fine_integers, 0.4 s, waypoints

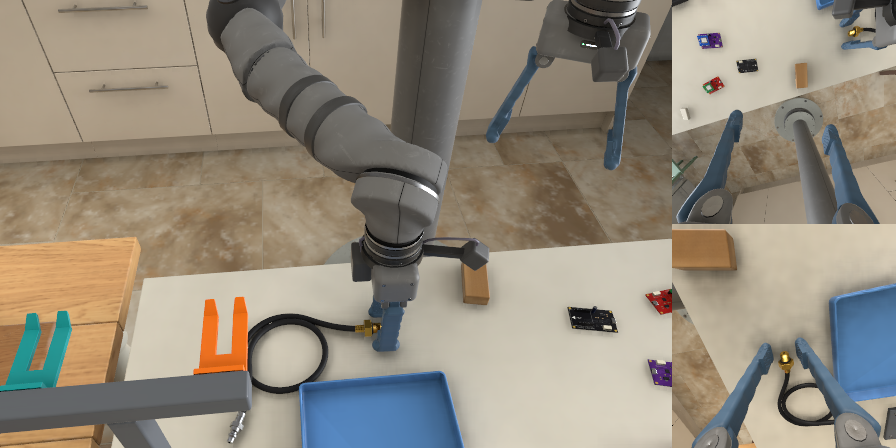R 633 -30 19, 0 1 -100, 97 23 0, 36. L 470 145 219, 0 0 -100, -20 -98 0, 124. Camera 1029 -25 622, -68 -12 -72, -17 99 0
63297,-2997,1873,-19513,-24540,-22,3601,46979,14543,21899,31245,-3234,10,12400

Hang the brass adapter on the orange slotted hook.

63278,-2986,1532,-19513,-24568,-52,0,46971,14536,21907,31240,-3227,7,12400
